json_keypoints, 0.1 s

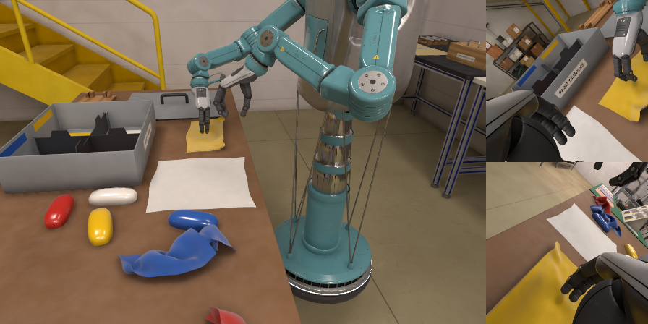R 491 -23 37, 0 -2 -100, 5 100 -1, 52, tips 15 13 124, 21 80 125, 4 80 125. L 409 212 172, 0 0 -100, -97 25 0, 35, tips 15 -22 124, 21 -72 125, 4 -71 125. Base. Camera 503 1126 510, -11 -87 -48, -99 13 0
{"right": {"points": [490.4, -21.0, 157.1, 489.4, -58.7, 37.7, 492.7, 13.0, 36.6], "thumb": [15.1, 13.4, 124.2], "index": [21.1, 80.3, 125.4], "middle": [3.7, 80.2, 125.2]}, "left": {"points": [409.0, 211.3, 292.4, 382.5, 218.3, 172.4, 435.3, 204.9, 172.3], "thumb": [14.9, -22.1, 124.4], "index": [21.4, -71.7, 124.9], "middle": [4.0, -71.5, 125.5]}, "base": [0.0, 0.0, 0.000]}

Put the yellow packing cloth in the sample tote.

{"right": {"points": [490.4, -20.1, 143.1, 489.5, -57.8, 23.6, 492.8, 14.2, 22.6], "thumb": [15.2, 13.6, 124.1], "index": [21.0, 80.6, 125.4]}, "left": {"points": [409.0, 211.4, 292.4, 382.3, 218.3, 172.4, 435.4, 204.9, 172.3], "thumb": [15.1, -21.3, 124.3], "index": [21.3, -71.8, 124.9], "middle": [4.0, -72.1, 125.8]}, "base": [0.0, -0.2, 0.000]}
